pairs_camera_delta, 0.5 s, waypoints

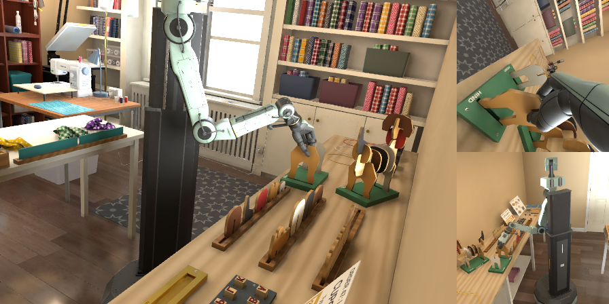R 356 3 1629, 35 93 11, 49 -28 83, 2, tips 15 42 148, 24 63 150, 8 64 149, -14 52 67. Base. Camera 632, 11 -94 -31

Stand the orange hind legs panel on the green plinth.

position x=-2 y=+0 z=+0 rotation rx=+1.0 ry=+0.8 rz=+0.7 grip=-2 thumb thumb_x=+8 thumb_y=+36 thumb_z=-16 index index_x=+2 index_y=-21 index_z=-10 middle middle_x=-2 middle_y=-16 middle_z=-10 ring ring_x=+0 ring_y=+0 ring_z=+0 | base forward=+0 left=+0 turn_left=+0.0
